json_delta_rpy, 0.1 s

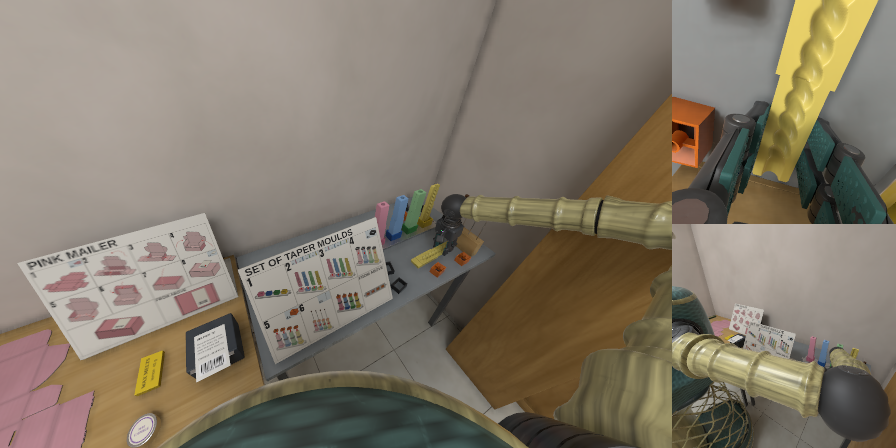R 694 -550 25, 8 -19 -98, 93 37 0, 35. Base. Camera 133 -13 720, 73 -11 -67, -15 -99 0

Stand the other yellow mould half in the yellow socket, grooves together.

{"arm": {"position": {"x": -3.2, "y": 8.2, "z": -0.3}, "grip": 0.29}}
